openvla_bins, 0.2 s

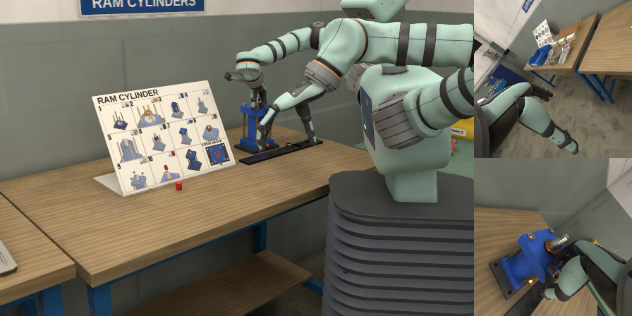R 74 -169 1762, -1 94 33, 53 -28 80, 12, tips 14 22 90, 14 56 92, 6 37 61. L 90 -28 895, -1 94 33, 96 -7 25, 81, tips 13 10 103, 18 -89 104, 3 -90 105. Base. Camera 576, 1 -94 -33

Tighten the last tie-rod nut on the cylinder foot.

128 128 128 128 127 128 34 128 130 128 128 126 128 128 128 128 128 128 128 128 128 128 255 128 128 128 128 128 128 128 128 128 128 128 128
